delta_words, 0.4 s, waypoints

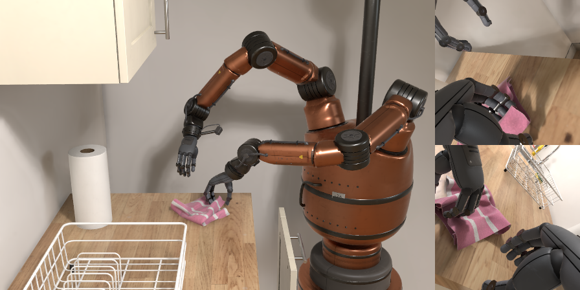R -101 699 1747, -1 100 -7, -31 -7 -95, 40, tips 13 13 105, 18 66 105, 3 66 105, -10 66 102. L -2 766 1655, -2 100 0, 93 2 -38, 35, tips 13 -15 105, 18 -62 105, 3 -62 105, -10 -63 102. Camera 1694, 0 33 94, 100 1 0

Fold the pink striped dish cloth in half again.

Rt500500500i500500500m500500500r500499500 L close 15t500492500i500509500m500509500r500508500
